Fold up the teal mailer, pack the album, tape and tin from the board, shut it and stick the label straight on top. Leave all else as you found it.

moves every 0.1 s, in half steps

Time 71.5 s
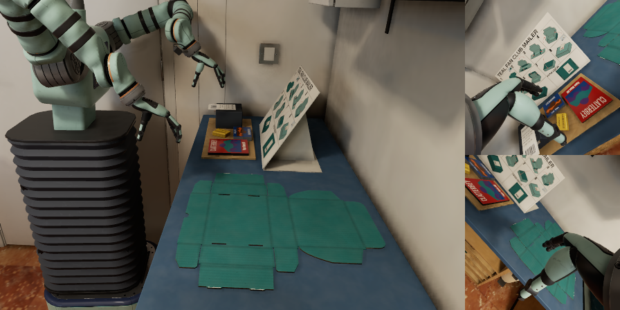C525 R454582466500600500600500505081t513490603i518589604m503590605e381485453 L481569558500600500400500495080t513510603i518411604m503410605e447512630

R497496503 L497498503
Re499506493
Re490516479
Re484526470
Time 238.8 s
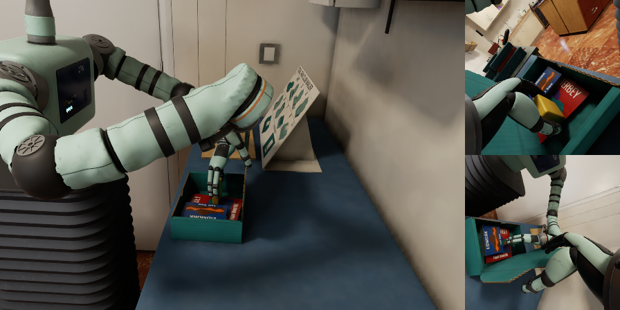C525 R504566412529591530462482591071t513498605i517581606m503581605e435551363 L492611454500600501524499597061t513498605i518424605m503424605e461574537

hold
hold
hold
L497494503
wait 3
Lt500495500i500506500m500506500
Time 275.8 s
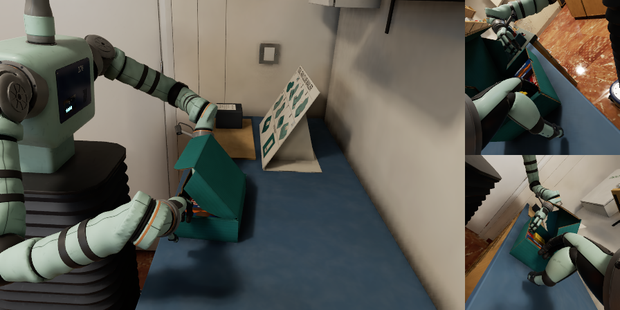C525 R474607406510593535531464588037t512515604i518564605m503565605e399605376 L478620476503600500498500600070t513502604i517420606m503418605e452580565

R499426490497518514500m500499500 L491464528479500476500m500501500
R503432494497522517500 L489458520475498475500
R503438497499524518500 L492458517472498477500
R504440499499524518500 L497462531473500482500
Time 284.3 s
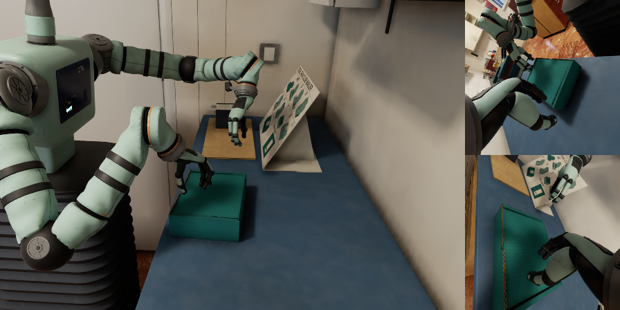C525 R480599432504600497579499561037t513515604i518564605m503564606e416602383 L507588487519598501545490589037t513484604i517436605m503432605e465556557

R527478462489468511500e541456473 L472488605517526500500
R525478463490470513500e540456477 L473490606517526497500
R525478463490470513500e538452479 L470490606516526496500
R525480463490468513500e538452482 L470492606516526496500
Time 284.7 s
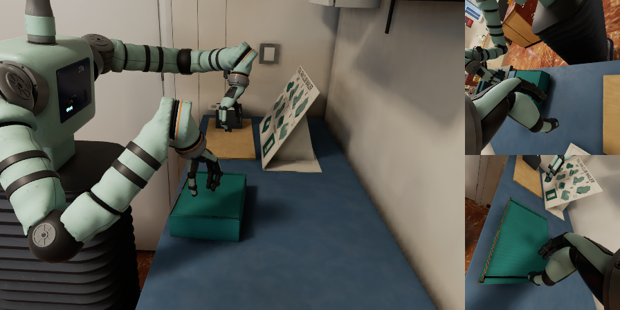C525 R486595424496599489561511578037t513515604i518564605m503564606e425592377 L501587510524597508561479577043t513489604i517433605m503433605e460552572

R525480463490470513500e538452487 L472494605516526496500
R525480463489470511500e538452490 L472494605516526496500
R518482470492476508500e528462494 L470496606517526494500
R508490486 L470498606516524493500
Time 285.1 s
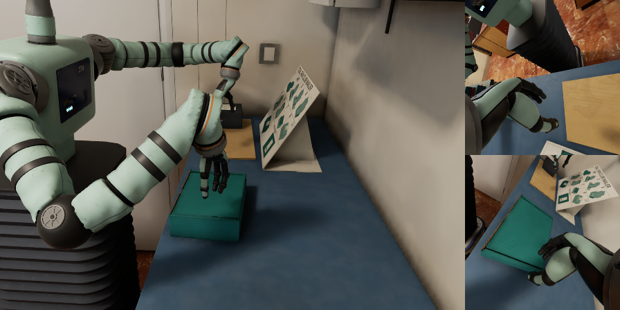C525 R491592417491598482544521587037t513515604i518564605m503564606e432582374 L496586533531594513572467561043t513489604i517433605m503433605e451548586

L469500605514524492500
L469502605514526492500
L469502607513526490500
R497498500 L470504606513526490500
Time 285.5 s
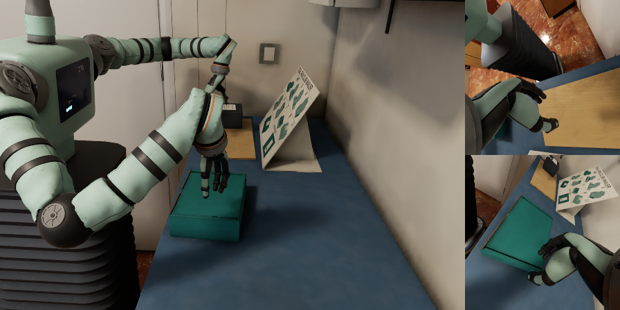C525 R491592417491598482544521587037t513515604i518564605m503564606e432582374 L490587556541590515579457543043t513489604i517433605m503433605e438545599

L469506605513526490500
L470508606511526489500
L470508606510524490500
L470510603508524489500
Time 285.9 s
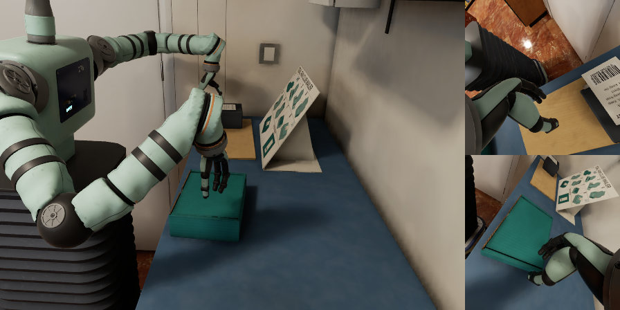C525 R490592417491598482544521587037t513515604i518564605m503564606e432582374 L485589579551585512582447524043t513489604i517433605m503433605e421541609

L470512603507526490500
L470514603506526494500
L472516602504526496500
L472518602503526497500e453468504
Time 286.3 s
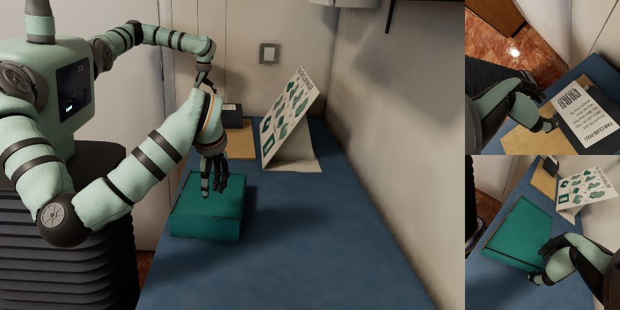C525 R490592417491598482544521587037t513515604i518564605m503564606e432582374 L479593601557582504582443506043t513489604i517433605m503433605e405533613

L479512578501520499500e475476500
L489504537
L496498507501502501500
hold
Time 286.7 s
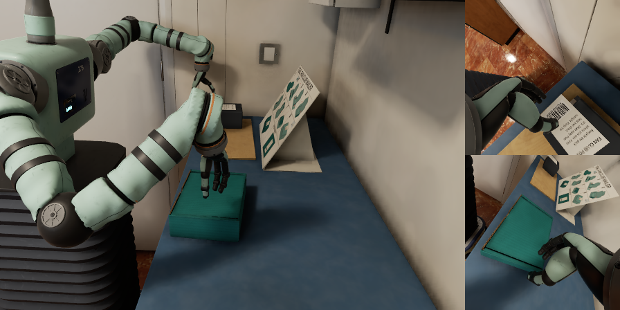C525 R490592417491598481544521587037t513515604i518564605m503564606e432582374 L478595609557582500582443501043t513489604i517433605m503433605e402529613

hold
hold
hold
hold
R496498496 L493496496
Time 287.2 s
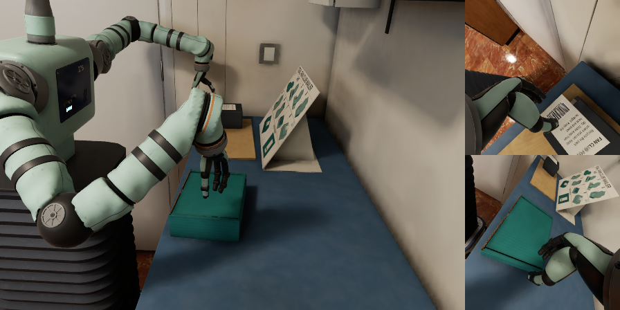C525 R490592417491598481544521587037t513515604i518564605m503564606e432582374 L477595609557582500582443501043t513489604i517433605m503433605e402530613

hold
hold
hold
R497496500
L497502500t500497500i500503500m500503500
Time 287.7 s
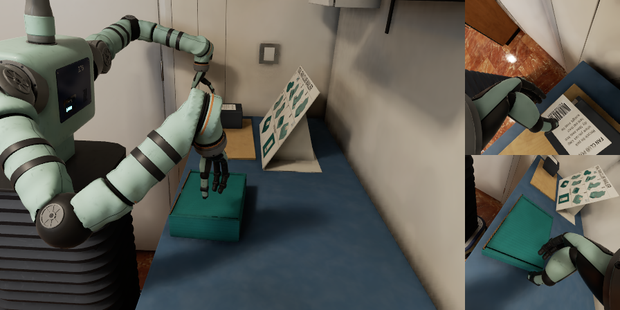C525 R490592417491598481544521587037t513515604i518564605m503564606e432582374 L477595609557582500582443501043t513489604i517433605m503433605e402529613

L500522497t500495500i500505500m500505500
L506540494m500505500
L513538496t500496500i500505500m500505500
R499498499 L516524499t500496500i500505500m500505500
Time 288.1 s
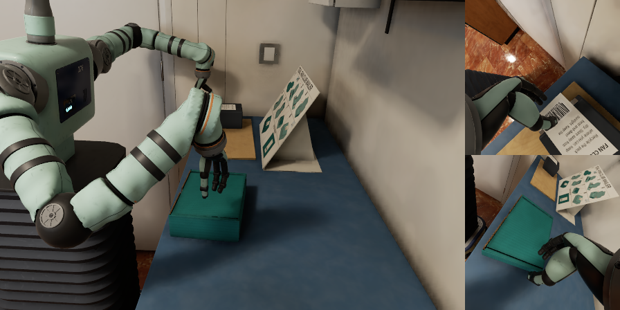C525 R490592417491598481544521587037t513515604i518564605m503564606e432582374 L479602608557582500582443501034t513484604i517438605m503438605e404537614

L511506497m500505500
L506494497t500497500i500504500m500505500
L501488499t500497500i500504500m500505500
L500488500t500496500i500504500m500505500
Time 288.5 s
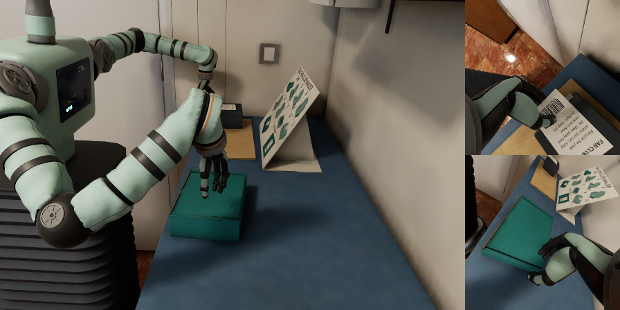C525 R490592417491598481544521587037t513515604i518564605m503564606e432582374 L481602608557582500582443501024t513481604i517443605m503444605e405540613

L501490499i500505500m500505500
L503490497t500496500i500505500m500505500
L503490500t500496500i500505500m500505500
L503490500t500496500i500505500m500505500
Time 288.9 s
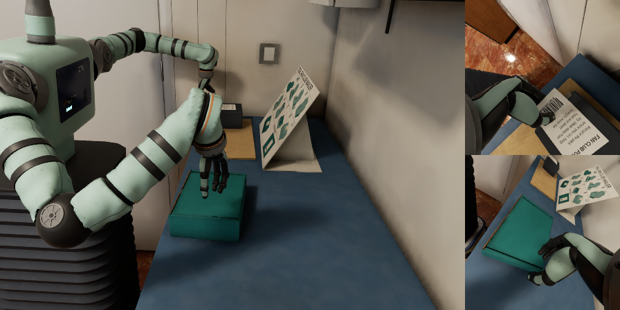C525 R490592417491598481544521587037t513515604i518564605m503564606e432582374 L482601608557582500582443501014t513477604i517449605m503450605e406540613

L501490499t500496500i500505500m500505500
L501488499t499496500i500505500m500505500
L501488499t499496500i500505500m500505500
L501490499t500496500i500505500
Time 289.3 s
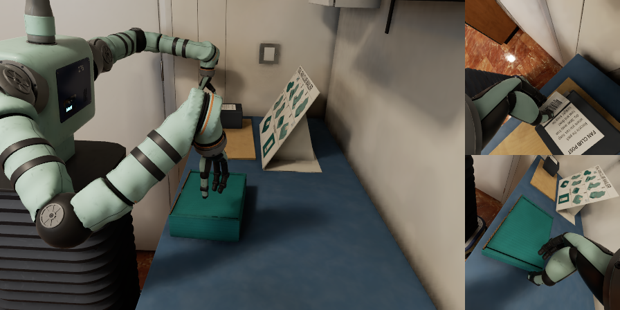C525 R490592417491598481544521587037t513515604i518564605m503564606e432582374 L483599608557582500582443501004t513472604i517454606m503456606e407540613

Lt500496500
Lt500496500
Lt500496500
Lt501487495i499510496m501506497
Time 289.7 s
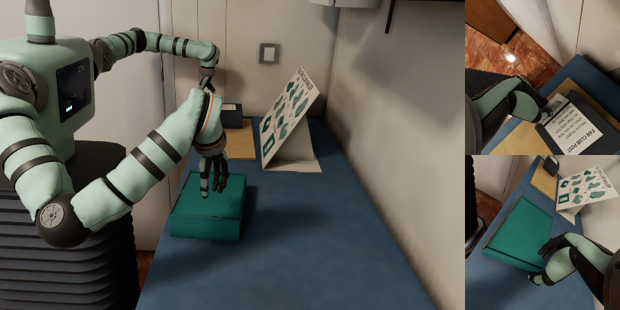C525 R490592417491598481544521587037t513515604i518564605m503564606e432582374 L483599608557582500582443501000t513469605i517457606m503457606e407540613

Lt504473486i498520490m501511494
Lt506465477i497526484m501515491
hold
Lt505466478i497526484
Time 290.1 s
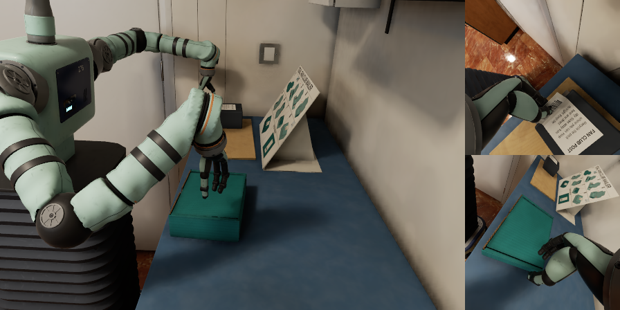C525 R490592417491598481544521587037t513515604i518564605m503564606e432582374 L483599608557582500582443501000t513466604i518460605m504459605e407540613

L501488499m501514491
R500500500 L510470499
R501500501 L514452500
R501500501 L513440499
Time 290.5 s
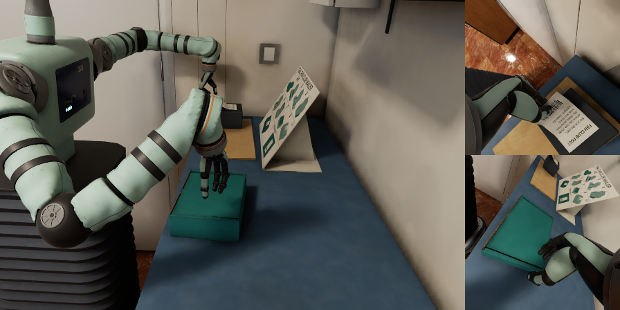C525 R490592417491598481544521587037t513515604i518564605m503564606e432582374 L485593608557582500582443501000t513466604i518460605m503460605e408539613

R500500503 L507426496
R500500503 L503414492
R499500501 L500424469500500497500
R500500500 L499448434500502497500
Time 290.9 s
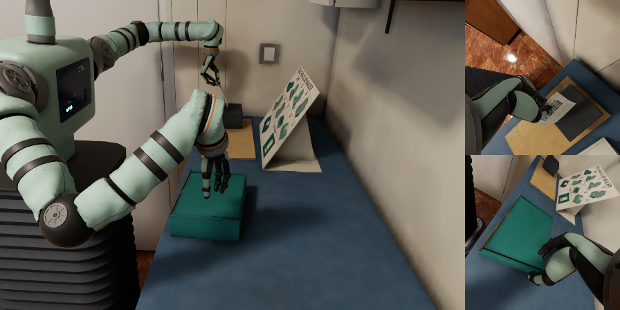C525 R491593418491598481544521587037t513515604i518564605m503564606e432583375 L487577605557582500582442501000t513466604i518460605m503460605e410533612

R501500501 L499470405500502497500
R501500501 L501482394499502496500
R501500501 L503488393499504496500
R500500503 L500490393
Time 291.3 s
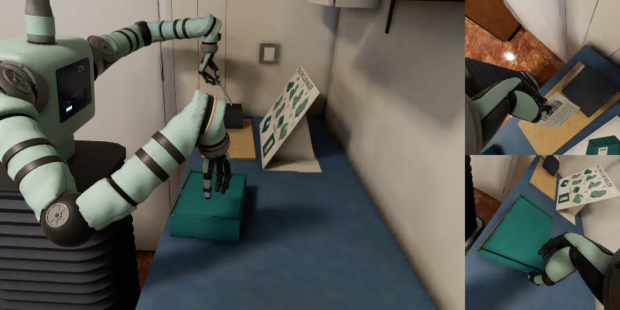C525 R492593418491598481544521587037t513515604i518564605m503564606e433583376 L487573584560580500580440499000t513466604i518460605m503460605e415534610

R500500503 L499492391499502496500
R500500503 L500494390499504496500
R500500503 L501496391499504496500
R500500503 L500498393
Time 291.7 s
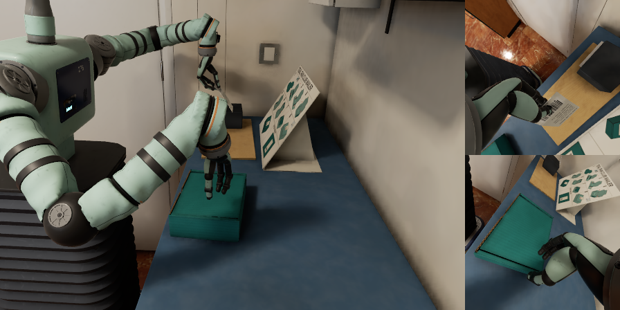C525 R492594419491598481544521587037t513515604i518564605m503564606e433583377 L488572560562578499578438497000t513466604i518460605m503460605e428537605

L500498393497502497500
R500498500 L500498393499504496500
L500500393499504496500
L500500393499504496500
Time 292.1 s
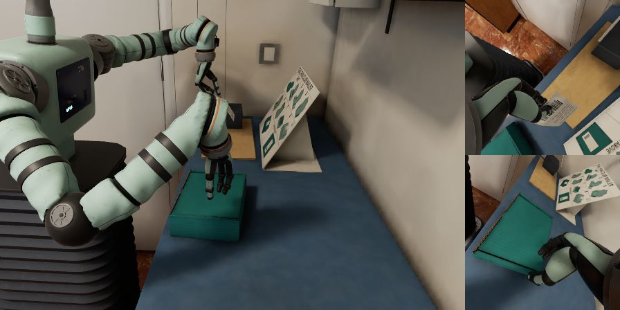C525 R493594420491598481544521587037t513515604i518564605m503564606e434583377 L488572537564577498577436496000t513466604i518460605m503460605e443539595

L500502393499502496500
L500504393499502496500e565516421
L500506393496504496500
L499506394496504496500
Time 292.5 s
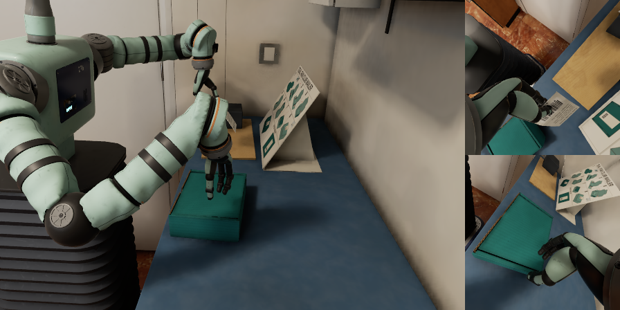C525 R493594419491598481544521587037t513515604i518564605m503564606e434583377 L489574513566575496575434494000t513466604i518460605m503460605e457540578

L500506395499502496500
L500508395499502496500
L500510395499504496500
L500510395497504494500e524520402
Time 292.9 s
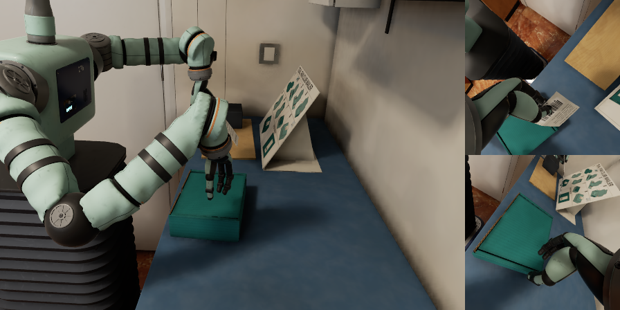C525 R493594419491598481544521587037t513515604i518564605m503564606e433583377 L490576490568573495573432493000t513466604i518460605m503460605e466540557

L500512395
L499514397497504497500
L500516398497504497500
L500518398
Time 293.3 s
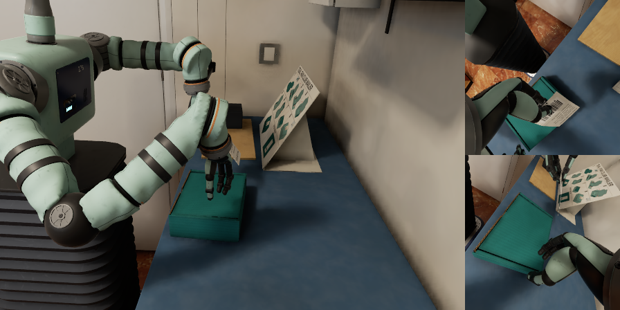C525 R493594419491598482544521587037t513515604i518564605m503564606e433583377 L490579467569572494571430492000t513466604i518460605m503460605e468543535

L500520398497504497500
L500522398e477528398
L500518424
L499508467
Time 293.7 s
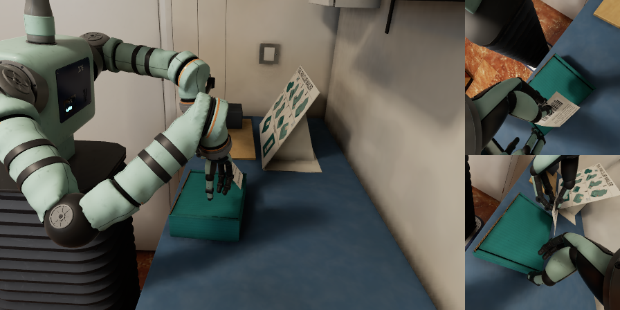C525 R493594419491598482544521587037t513515604i518564605m503564606e433583377 L490584446570571493571430491000t513466604i518460605m503460605e464546514

L499500496
hold
R497496503
hold
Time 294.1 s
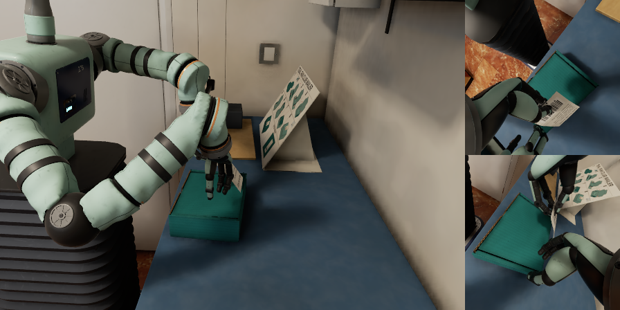C525 R493594419491598482544521587037t513515604i518564605m503564606e433583377 L490584445570571492570430491000t513466604i518460605m503460605e464547514

hold
L500496503
L500496506
hold
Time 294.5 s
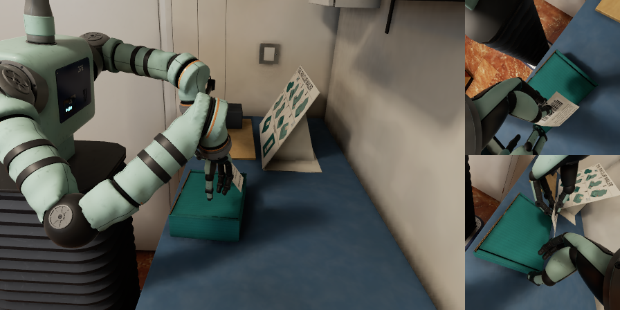C525 R493594419491598482544521587037t513515604i518564605m503564606e433583377 L491584445570571492570430491000t513466604i518460605m503460605e464547514

L499498504
hold
L494500503
L479516507500502500500
